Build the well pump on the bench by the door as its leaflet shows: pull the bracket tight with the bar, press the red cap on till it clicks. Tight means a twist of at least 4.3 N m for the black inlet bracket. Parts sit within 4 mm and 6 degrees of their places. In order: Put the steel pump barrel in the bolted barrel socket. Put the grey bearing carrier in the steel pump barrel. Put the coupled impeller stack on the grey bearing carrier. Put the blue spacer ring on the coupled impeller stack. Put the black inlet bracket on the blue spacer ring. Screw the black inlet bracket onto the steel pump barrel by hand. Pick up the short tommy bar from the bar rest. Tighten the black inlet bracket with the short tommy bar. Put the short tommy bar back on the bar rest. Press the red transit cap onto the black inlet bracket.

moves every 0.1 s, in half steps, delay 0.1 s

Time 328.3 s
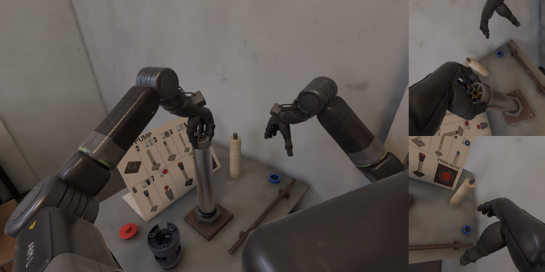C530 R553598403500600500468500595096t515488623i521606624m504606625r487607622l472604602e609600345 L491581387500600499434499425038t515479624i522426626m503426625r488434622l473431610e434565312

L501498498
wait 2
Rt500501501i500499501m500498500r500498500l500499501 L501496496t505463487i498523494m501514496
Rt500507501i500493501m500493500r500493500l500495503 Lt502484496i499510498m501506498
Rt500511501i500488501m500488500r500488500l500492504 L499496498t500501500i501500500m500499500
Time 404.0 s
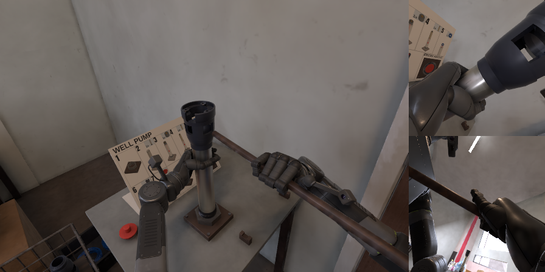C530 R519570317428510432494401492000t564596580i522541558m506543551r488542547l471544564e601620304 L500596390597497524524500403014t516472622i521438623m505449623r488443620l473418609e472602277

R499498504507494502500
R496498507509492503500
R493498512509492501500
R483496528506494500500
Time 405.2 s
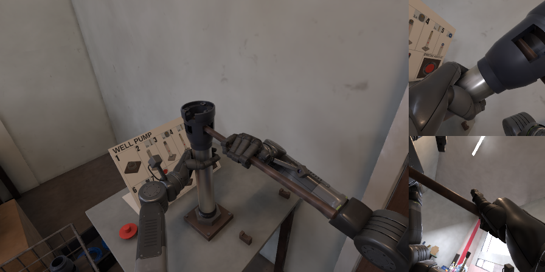C530 R506570338431511429497401488000t564596580i522541558m506543551r488542547l471543563e585608321 L500596390597497524524500403014t516473622i521438624m505448625r488443620l473418609e472603277

R462494493504524499500e497512482
R465496488504524499500e500516479
R467496489504524499500e499514477 Lm500503499
R466496492504524501500e495512478
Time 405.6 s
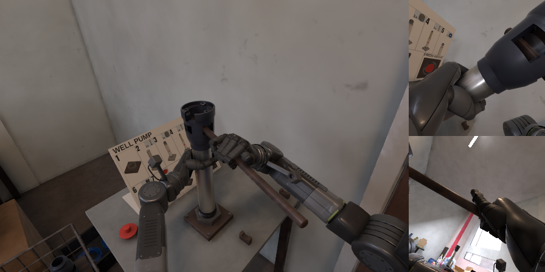C530 R498570338421511439495401488000t564596580i522541558m506543551r488542547l471543563e583610318 L500596389597497524524500403014t516472622i521438624m504449623r488443620l473418609e472603277

R464496492502522501500l500500498e495512478
R464496492502522499500e497510484
R464496492504522499500e503508489
R464498492504522499500i500502499e503506491
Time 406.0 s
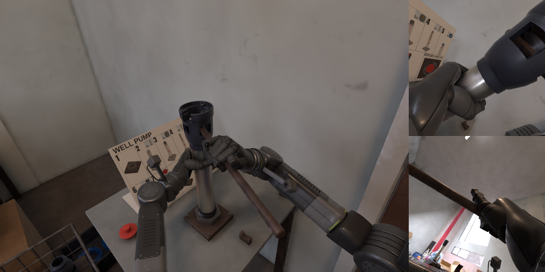C530 R491570338414510451495401489000t564597579i522541557m506543550r488542547l472543564e582612314 L499596389597497524524500403014t516472622i521438624m504449624r488443620l473418609e472602277

R463500495504520499500e501504491
R463498495503520497500e496504489
R461498495503522497500e493506485
R458500494504522499500i500502500e494506487
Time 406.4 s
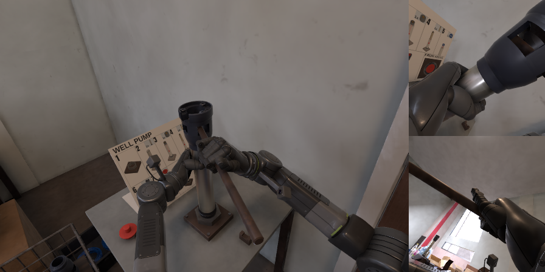C530 R487570339409510460494401490000t564597578i523541557m506543550r488542547l472543564e582613313 L499596390597497524524499403014t516472622i521438624m504449624r488443620l473418609e472602277

R458500494506522498500e497504490
Re498502494
R475500493505512496500
hold
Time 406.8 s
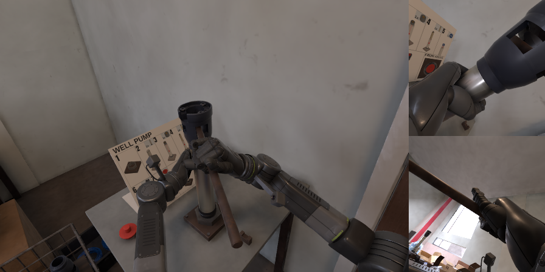C530 R483570339406509468494401490000t564598577i523541556m506543550r488542547l472543564e582614311 L499595390597497524524499403014t516472622i521438624m504449624r488443620l473418609e471602277

hold
R493502492505500496500
R506502492505492496500
R519500494505484494500
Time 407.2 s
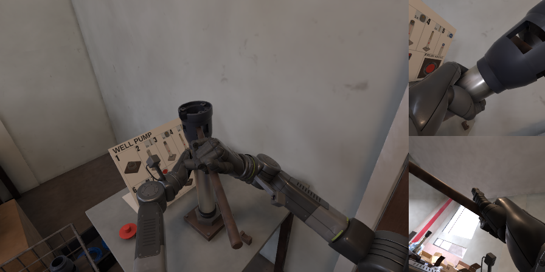C530 R483570339406509466494401490000t564598577i523542557m506543550r488542547l472543564e582614311 L499595390597497524524499403014t516472622i521438624m504449624r488443620l473418609e472602277

R532498496505480496500
R541496498503478497500l500500498e521488527
R546496494503478497500e520490523
R543496476503480497500e526498509
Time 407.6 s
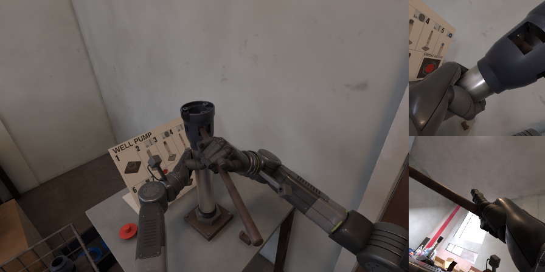C530 R489570338412510454494401488000t564597579i523542558m506543551r488542547l472543563e584612315 L500596389597497524524500403014t516472622i521438624m504449624r488443620l473418609e472602277

R540496454501484498500e531510493
R537498424e543526468
R537498403e552536451
R539500394e555536441
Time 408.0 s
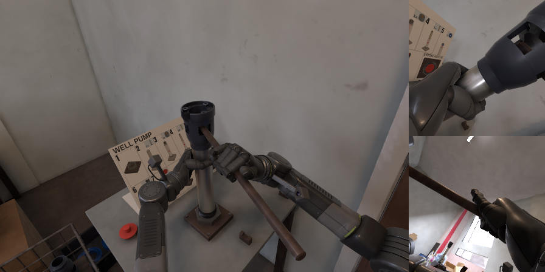C530 R497571328416511446495401488000t564597579i523542558m506543551r488542546l472543563e590614313 L500596390597497524524500403014t516472622i521438624m504449624r488443620l473418609e472602277

R541506402503502497500e561532440
R544530453501512491500e570522449
R547556509497524484500e579514459
R548574548496530480500e580506467
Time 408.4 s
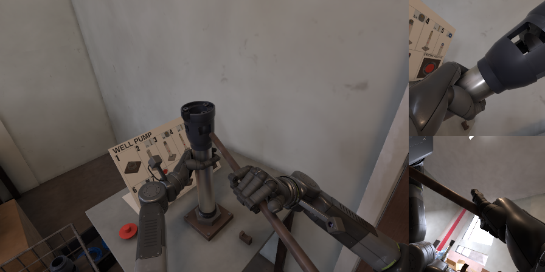C530 R506577315413515453489401490000t564597579i523542558m506543551r488542547l472543563e606622299 L500596389597497524524500403014t516472622i522438624m504449624r488443620l473418609e472602277

R547576559495532478500e570502470
R542574562497530478500e561498475
R538572564497530478500e552496480
R533570565498530480500e541494485
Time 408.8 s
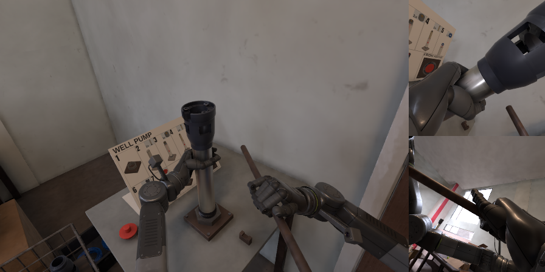C530 R514591326408524469476403497000t564597579i523542558m506543551r488542546l472543563e615622294 L500596390597497524524500403014t516472622i521438624m504449624r488443620l473418609e472602277

R529572568498530480500e534494489
R526570572498530480500e525494494
R523568575498530480500e517496501
R523568575498530480500e511496503
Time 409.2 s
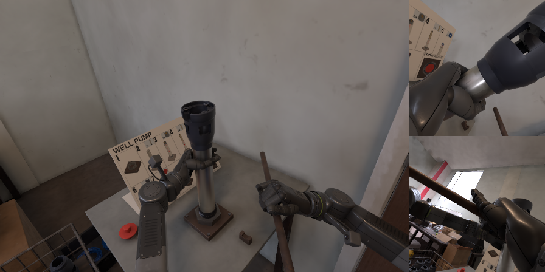C530 R519606341407534488465407506000t564597579i523542558m506543551r488542547l472543563e622621291 L500596390597497524524500403014t516472622i521438624m504449624r488443620l473418609e472602277

R522568573497530478500e508496506
R520568573495530478500e506496506
R520568573495530478500e501498510
R520568571497530478500e499498509
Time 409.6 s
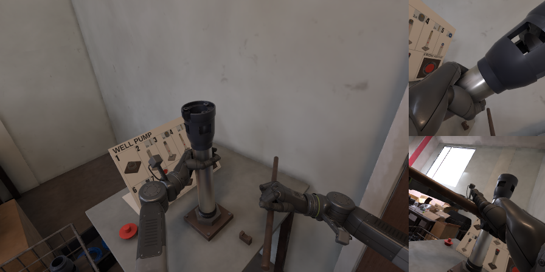C530 R524621357411546504456412517000t564597579i523542558m506543551r488542547l472543563e622621291 L500596390597497524524500403014t516472622i522438624m504449624r488443620l473418609e472602277

R520568571497532478500e495498510
R520570571497532478500e491498513
R520572571495534478500e488500514
R519572569497534476500e484500515
